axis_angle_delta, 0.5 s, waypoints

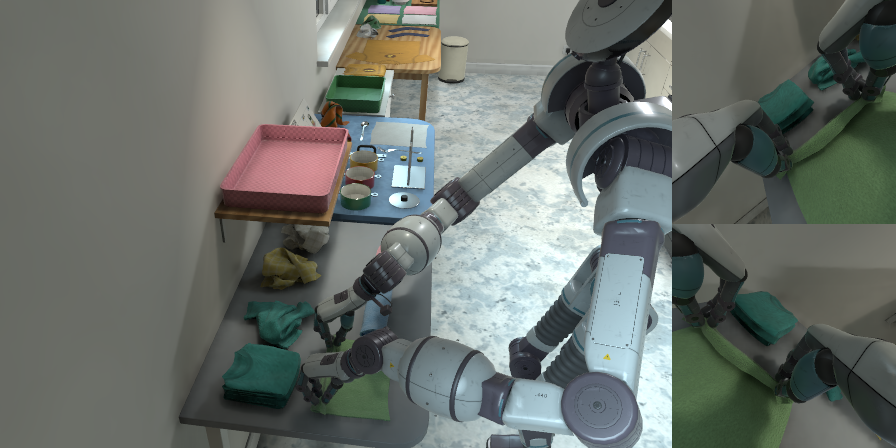R 644 205 787, 8 0 -100, 98 18 8, 0, tips 22 45 155, 30 65 156, 6 62 154. L 640 387 784, 9 0 -100, -98 17 -8, 0, tips 21 -49 154, 31 -68 156, 6 -69 154. Base. Camera 456 1285 1892, 13 -82 -56, -99 -15 -1

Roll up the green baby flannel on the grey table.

right position: 0.2 -0.3 -1.1; rotation: -0.05 1.00 0.02 0.5; gripper: 0.0; thumb: 0.0 1.4 -0.4; index: -0.1 -1.1 -0.4; middle: 0.0 -0.2 -0.1
left position: 0.1 0.3 -1.0; rotation: 0.53 0.84 -0.01 0.9; thumb: 0.2 -1.0 -0.4; index: -0.2 1.1 -0.3; middle: 0.0 0.0 0.0
base: 0.0 0.0 0.0
